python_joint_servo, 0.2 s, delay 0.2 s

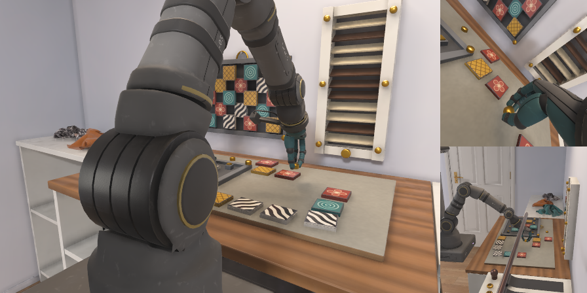R joints -5 22 -3 103 -4 17 7, 572 36 72, 2 0 -100, 100 0 2, 13, tips 12 25 104, 18 50 105, 3 51 106. Torso joints 477. Base. Camera -126 -198 270, 82 54 -21, 55 -84 -1
arm.servo_j([-0.093, 0.386, -0.044, 1.792, -0.064, 0.305, 0.115])
arm.gripper.move(0.013)
arm.move_thumb(0.012, 0.025, 0.104)
arm.move_index(0.018, 0.050, 0.105)
arm.move_middle(0.003, 0.051, 0.106)
torso.move(0.477)
base.move(0.000, 0.000, 0.000)

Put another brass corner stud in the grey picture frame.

arm.servo_j([-0.728, 0.133, -0.398, 2.154, -0.584, 0.292, 0.864])
arm.gripper.move(0.000)
arm.move_thumb(0.013, 0.039, 0.100)
arm.move_index(0.017, 0.043, 0.102)
arm.move_middle(0.003, 0.045, 0.103)
